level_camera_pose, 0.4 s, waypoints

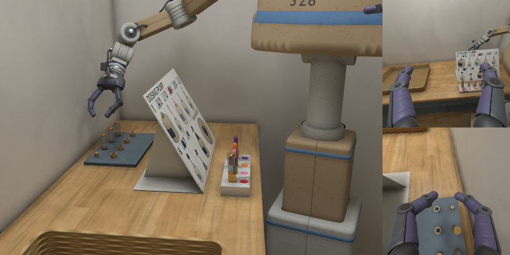R -286 334 1203, -20 68 -70, -96 0 28, 31, tips 0 -24 146, 0 24 147. L 367 25 813, -97 15 17, 18 3 98, 126, tips 0 75 146, 0 -74 147. Base. Camera 1354, 0 30 95, 100 1 0
R428583551480568430404500528031t500500500i500500500 L592506453403515517518503598126t500500500i500500500 B500500500

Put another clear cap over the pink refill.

R425600571475576440408500539032
